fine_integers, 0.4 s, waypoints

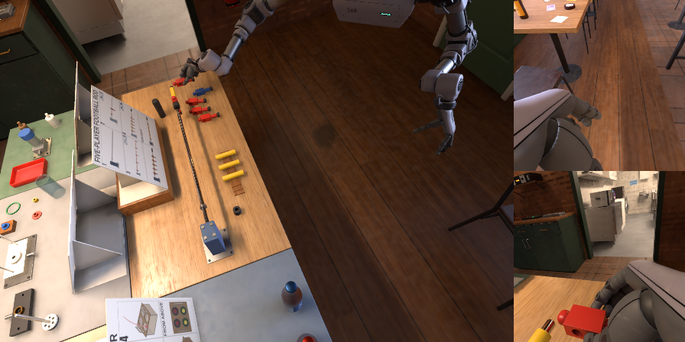R 338 -789 969, 49 -49 -72, -70 -71 0, 25, tips 14 27 124, 22 66 126, 5 67 125, -12 43 56, -28 40 51. L 301 345 915, 29 -42 -86, -35 -88 31, 96, tips 15 12 123, 26 -105 124, 5 -106 125, -16 -106 122, -40 -102 103. Base. Camera 1223 150 1873, -47 -33 -82, -42 90 -11
33778,-78900,96908,24790,-10153,9915,2513,1434,2656,12406,2219,6641,12570,500,6698,12486,-1177,4277,5573,-2771,3997,5070,30096,34517,91467,26724,-4167,5108,9600,1502,1200,12308,2592,-10547,12442,500,-10624,12529,-1612,-10638,12167,-3973,-10205,10317,0,0,0

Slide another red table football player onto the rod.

35388,-83800,96776,24561,-10372,9995,1042,1648,4227,12002,2121,5758,12351,500,6018,12268,-1154,4193,5636,-2745,3983,5085,30109,34542,91476,26740,-4165,5113,9600,1500,1195,12310,2592,-10540,12445,500,-10616,12531,-1612,-10637,12167,-3972,-10201,10319,6,2,-1
